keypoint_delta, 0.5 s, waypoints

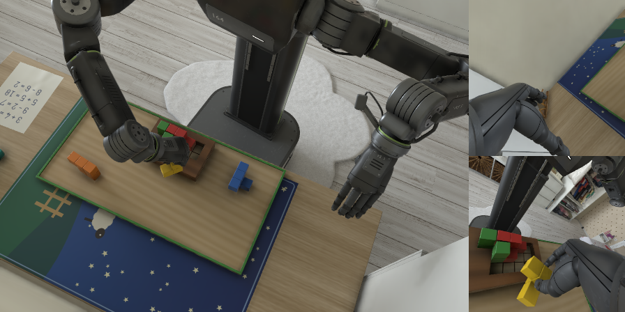R -83 896 429, 0 100 -1, 91 0 41, 12, tips 13 21 104, 13 54 105, 6 37 53, -9 35 47, -18 35 43. L 269 695 283, 0 100 0, 52 0 85, 81, tips 13 10 103, 18 -89 104, 3 -90 105, -11 -90 102, -24 -88 86. Base. Camera 1006, 6 90 44, 100 -7 0

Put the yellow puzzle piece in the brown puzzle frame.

R547501568520500496480500506t501510497i501490497m500500500r500500500l501499501 L500500500500500499500499500 B500500500
